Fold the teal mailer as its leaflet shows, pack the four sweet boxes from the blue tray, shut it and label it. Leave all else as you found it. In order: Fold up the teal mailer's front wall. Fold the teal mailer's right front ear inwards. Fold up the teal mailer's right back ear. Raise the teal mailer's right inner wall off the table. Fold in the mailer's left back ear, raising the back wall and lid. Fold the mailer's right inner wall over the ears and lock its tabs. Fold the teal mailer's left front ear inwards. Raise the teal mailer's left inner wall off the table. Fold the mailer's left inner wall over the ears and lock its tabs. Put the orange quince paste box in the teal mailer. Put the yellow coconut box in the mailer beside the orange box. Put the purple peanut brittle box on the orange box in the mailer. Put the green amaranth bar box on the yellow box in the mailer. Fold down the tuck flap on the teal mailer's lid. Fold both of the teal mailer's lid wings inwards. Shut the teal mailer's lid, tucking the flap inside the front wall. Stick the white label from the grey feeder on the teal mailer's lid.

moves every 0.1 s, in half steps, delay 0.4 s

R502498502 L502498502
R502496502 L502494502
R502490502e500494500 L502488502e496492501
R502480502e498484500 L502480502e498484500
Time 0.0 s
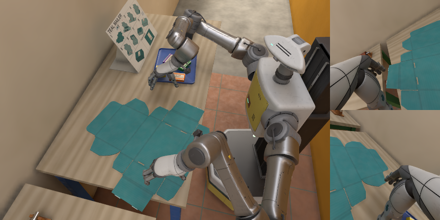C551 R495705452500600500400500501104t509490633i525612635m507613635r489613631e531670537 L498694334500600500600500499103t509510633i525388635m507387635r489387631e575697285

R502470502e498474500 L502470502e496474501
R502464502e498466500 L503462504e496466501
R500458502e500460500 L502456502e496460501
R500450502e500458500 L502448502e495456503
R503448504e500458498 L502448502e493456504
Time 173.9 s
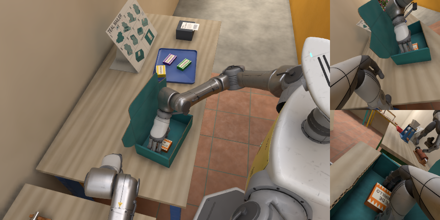C551 R492732387500600500455500411075t511504634i525594635m507594636r489594631e578690450 L455704339500600500512500401028t515480622i516418624m507453580r489456571e471659227

R519406531500506500500
R534426556500512498500
R545452578500516498500
R551476589500518500500
R557492594500520500500e594480529
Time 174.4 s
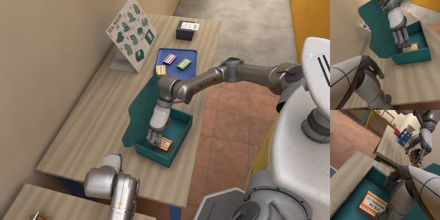C551 R493713388499600500454500411072t511507634i524595635m507594636r489595631e576683454 L455704339500600500512500401028t515480622i516418624m507453580r489456571e471659227

R557498594500520498500
R555500595500520498500
R554500593500518500500
R554500593502518500500
R554500593502520498500
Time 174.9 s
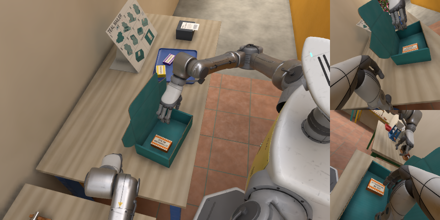C551 R506704411499600500440500420072t511507634i524595635m507594636r489595631e595673465 L455704339500600500512500401028t515480622i516418624m507453580r489456571e471659227

R554500593500520498500
R552498593500520500500
R541498598502522500500
R523500601502524500500
R499502602502524500500
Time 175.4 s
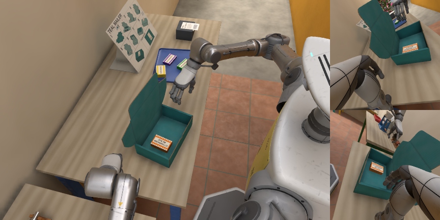C551 R521704437500600500426500432072t511507634i524595635m507594636r489595631e621663469 L455704339500600500512500401028t515480622i516418624m507453580r489456571e471659227

R476502599502526500500
R454502591502526498500
R438502583502524500500
R429502578502524500500
R426500577502526500500
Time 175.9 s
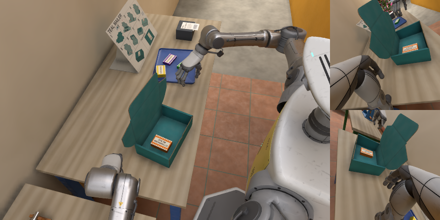C551 R526704465499600500413499450072t511507634i524595635m507594636r489595631e634655469 L456704339500600500512500401028t515480622i516418624m507453580r489456571e471659227

R426500577502524502500
R426502575502524502500
R426506575502524502500
R427510572504524501500
R439522560504520499500
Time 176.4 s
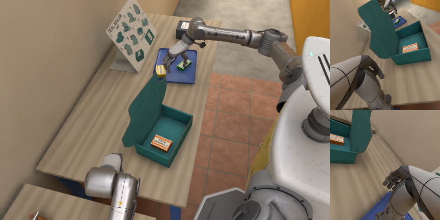C551 R509705488501600499404500472072t511507634i524595635m507594636r489595631e617660471 L455704339500600500512500401028t515480622i516418624m507453580r489456571e471659227

R454536544504514499500
R472546524504508501500
R487546507
R497534496
hold
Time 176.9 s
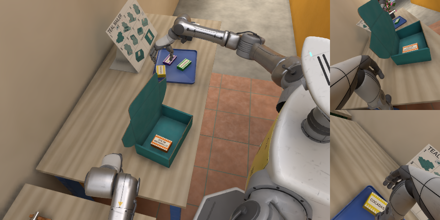C551 R491710508501600498400501492072t511507634i524595635m507594636r489595631e593662469 L455704339500600500512500401028t515480622i516418624m507453580r489456571e471659227

hold
hold
hold
hold
hold
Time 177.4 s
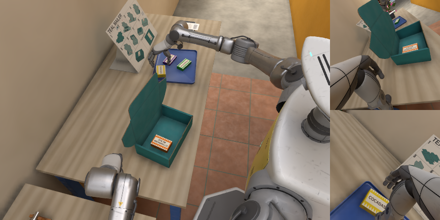C551 R489719510500600500400500495072t511507634i524595635m507594636r489595631e587666467 L455704339500600500512500401028t515480622i516418624m507453580r489456571e471659227

R501496496
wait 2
R502502498
R504518499
R506536501
R506540499
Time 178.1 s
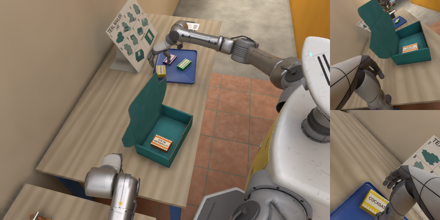C551 R489718510500600500400500494072t511507634i524595635m507594636r489595631e587666467 L455704339500600500512500401028t515480622i516418624m507453580r489456571e471659227

R506536499
R504526499
R504518497
R507512496
R512506498
